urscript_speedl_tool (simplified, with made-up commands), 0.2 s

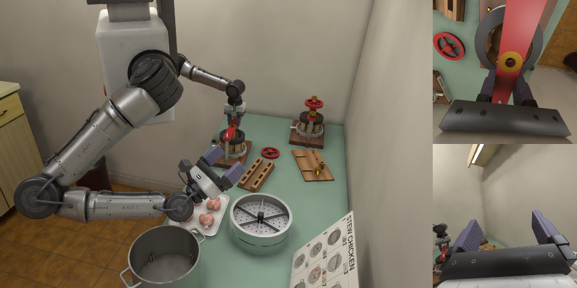R 31 500 698, 73 -49 48, 51 -9 -86, 94. L 88 767 1387, 0 100 0, -96 0 28, 34. Base. Camera 1757, 0 54 84, 100 0 0

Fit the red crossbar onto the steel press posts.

right: speedl(in_tool([0.000, 0.000, 0.000, 0.00, 0.00, 0.00]), a=5)
right: rq_move(0)
left: speedl(in_tool([0.001, -0.001, -0.003, 0.00, -0.02, 0.00]), a=5)
left: rq_move(122)
set_base([0.000, 0.000, 0.00])
